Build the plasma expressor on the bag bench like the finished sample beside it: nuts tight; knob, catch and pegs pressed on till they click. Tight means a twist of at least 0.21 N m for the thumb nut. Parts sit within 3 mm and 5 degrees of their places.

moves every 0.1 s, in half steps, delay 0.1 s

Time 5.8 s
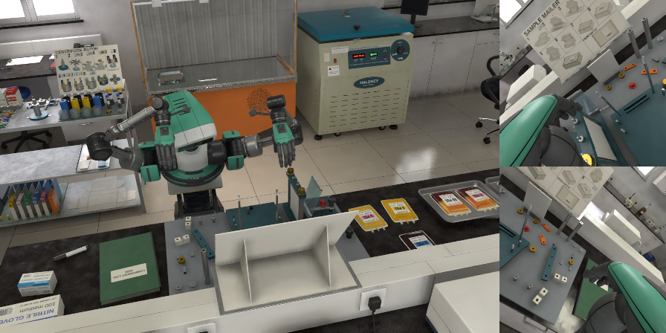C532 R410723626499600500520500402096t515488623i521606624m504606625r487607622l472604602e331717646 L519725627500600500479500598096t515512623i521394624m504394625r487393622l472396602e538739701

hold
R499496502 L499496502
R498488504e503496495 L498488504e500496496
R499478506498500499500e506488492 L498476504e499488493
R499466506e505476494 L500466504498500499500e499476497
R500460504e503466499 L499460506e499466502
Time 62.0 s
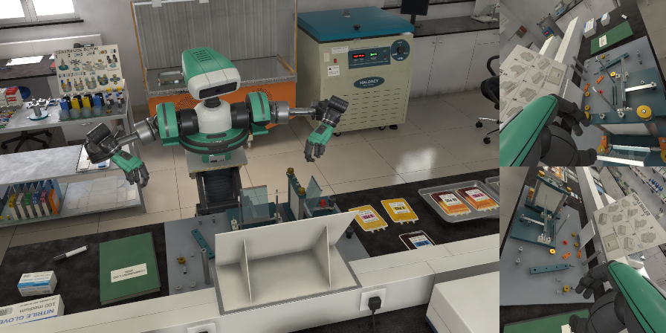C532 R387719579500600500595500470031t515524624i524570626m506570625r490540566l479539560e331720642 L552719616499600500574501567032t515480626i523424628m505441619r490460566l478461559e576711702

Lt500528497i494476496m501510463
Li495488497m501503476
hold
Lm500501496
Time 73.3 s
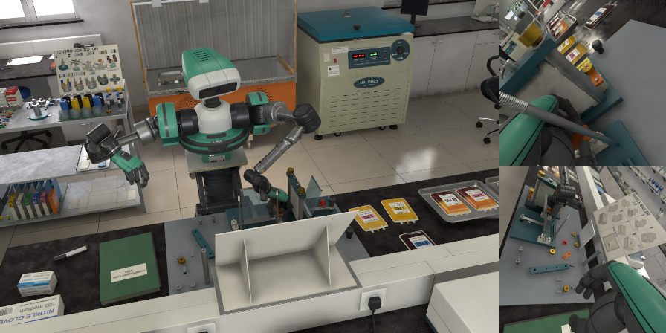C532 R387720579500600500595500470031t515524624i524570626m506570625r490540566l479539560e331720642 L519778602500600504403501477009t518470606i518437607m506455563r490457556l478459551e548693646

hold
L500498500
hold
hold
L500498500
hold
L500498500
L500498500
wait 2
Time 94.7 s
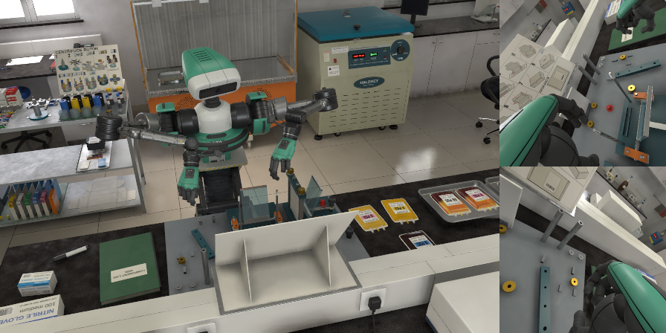C532 R434748587497600501498501400016t517525606i517569608m506543574r490540566l478539560e356683622 L515728601502600500551499586048t515485624i523423625m506420625r490460566l478461560e574693692

R421456486501428498500 L373526450497462496500t500496500m500505500
R422456484501428498500 L373530450496462498500t500499500m499500500r500500501e422426390
R421454484501426498500 L378538452496460498500t500495500i500502500m500501500r500500499l500500499e406434390
R416452483500426500500 L382548459496462498500t500499500i501500500m500502500r500500499l499500500e393450390
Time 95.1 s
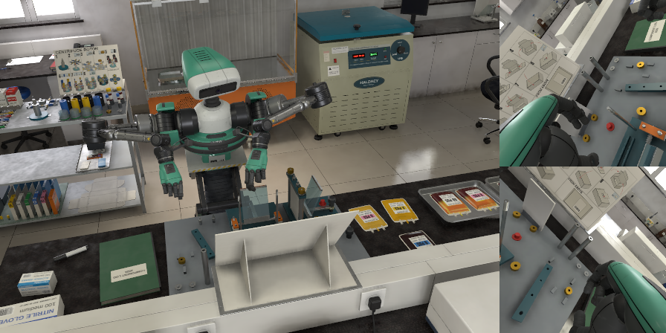C532 R419739585499600500546500411016t517525606i517569608m506543574r490540566l478539560e333696641 L491734591505600500527499596044t515483624i523425625m506423625r490460566l479461560e563679672

R412450483500426500500 L388564460497462496500t500497500i500501500m500502500l499500500e385474391
R408446482501428498500 L398578458497464496500t500493499i500503500m500504499r500500498l500500499e382492398
R410448482501434498500 L417594464499464497500t499500500i500499500m500501500r500500501l501500500e390516409
R416450483501444498500 L442604472498468499500t500502500i500499500r500500501e407530427
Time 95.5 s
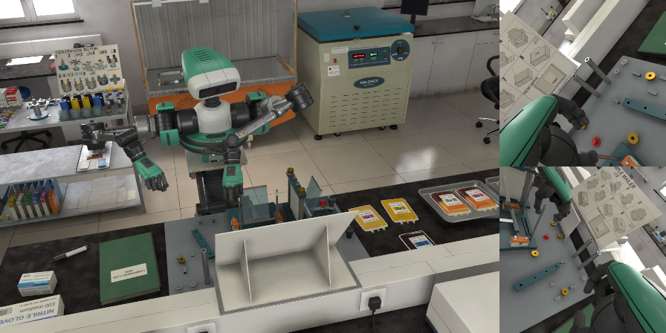C532 R401729581501600500583499444016t517525606i517569608m506543574r490540566l478539560e326704652 L471747583508600500502499600036t515478624i523427625m506426625r490460565l478461559e540672650

R430458486502456501500 L470614484498472499500e436558437
R448468491501470503500 L488620496498474499500e472592445
R471480496501482503500e502494492 L499614502498478499500e493610453
R488490498e502494496 L505598503498484499500e503608468
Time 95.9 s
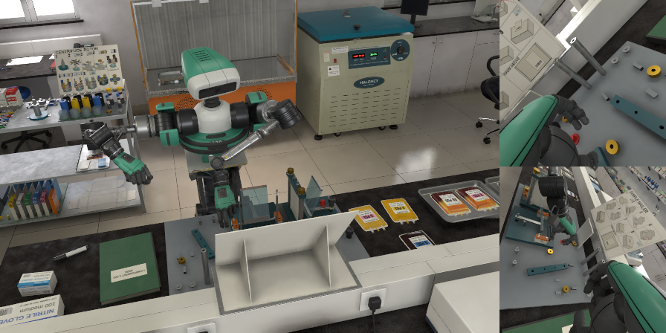C532 R388722578501600500595499468016t517525606i517569608m506543574r490540566l478539560e327703651 L465770580509600502483500598041t515481624i524425625m506426625r490460566l479461559e527683637

L505574503498490499500e505588482
L505556503e503564490
L501536503500498500500e498536495
L502518501e499516497
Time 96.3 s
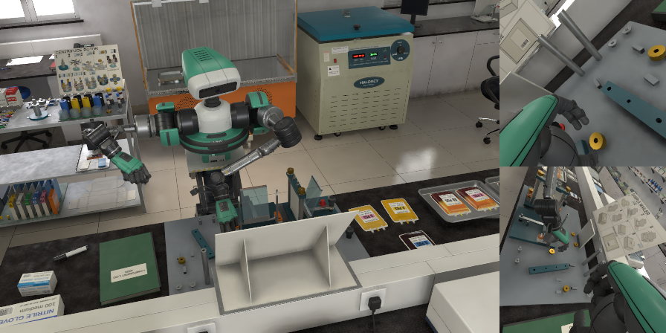C532 R387721578501600500595499470016t517525606i517569608m506543574r490540566l478539560e327702651 L466784580509600502477501597041t515481624i524425625m506426625r490460566l479461559e528701633

Le500504500
hold
hold
hold
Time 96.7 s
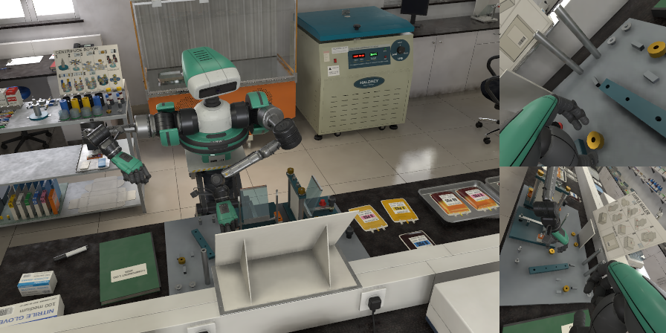C532 R387721578501600500595499470016t517525606i517569608m506543574r490540566l478539560e327702651 L466785580509600502476501597041t515481624i524425625m506426625r490460566l479461559e528703633

hold
L498512499
L498526499
L497532501
L499526502t500497500i500502500m500502500e499526497
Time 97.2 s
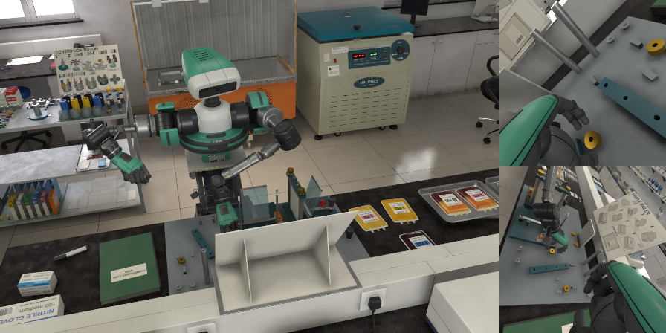C532 R387721578501600500595499470016t517525606i517569608m506543574r490540566l478539560e327702651 L465788580509600502476500597041t515481624i524425625m506426625r490460566l479461559e527705632

L500514500t500495500i500504500m500505500e503520499
Li500504500
Lt500496500i500504500m500505500
Lt500496500i500504500m500505500
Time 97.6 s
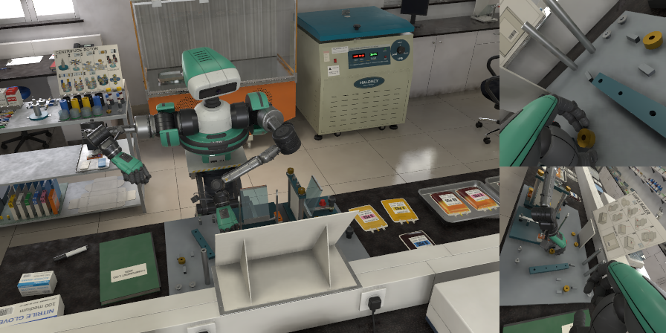C532 R387721578501600500595499469016t517525606i517569608m506543574r490540566l478539560e327703651 L465791580509600502477500597033t515478624i524429625m506430625r490460566l479461559e527708632

Li500504500m500505500
Lt500496500i500504500m500505500
Lt500496500i500504500m500505500
Lt500499500i500504500m500502500
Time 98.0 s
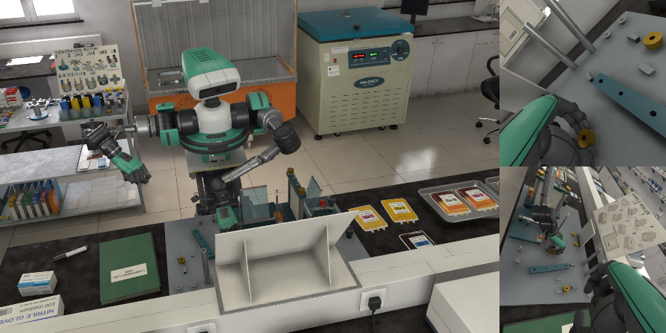C532 R387721578501600500595499470016t517525606i517569608m506543574r490540566l478539560e327703651 L465791580509600502477501597024t515474624i524433625m506435625r490460566l479461559e527708632

Lt499501500i500504500m500499500
Lt500497499i500500499m500502499
Lt500491498i500501499m500504498r500500499l500500499
Lt501489497i499502499m500505498r500500497l500500497
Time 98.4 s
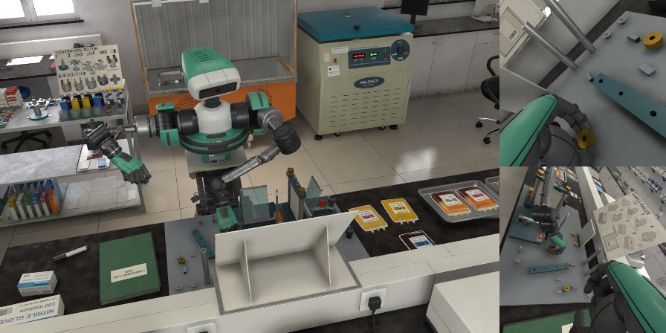C532 R387721578501600500595499470016t517525606i517569608m506543574r490540566l478539560e327703651 L465791580509600502477501597023t515475625i524436625m506436625r490460566l479461559e527708632

Lt501491498
L499496502r500500497
L499484502500502500500i500504499r500500497l501499498
L495464504l501499498
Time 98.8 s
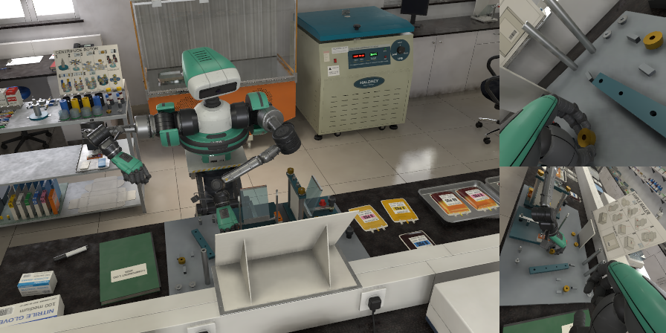C532 R387721578501600500595499470016t517525606i517569608m506543574r490540566l478539560e327703651 L465791580509600502477500597021t516472624i523435625m506437625r490460563l479461557e527708632

L489440512500502500500r500500497l501499498
L483420525500504500500t500491498r500500497l500500498
L483402541l500500498e514446512
L489392555500506500500t500490498i499504499m500506498r500499497l500500498e518436518
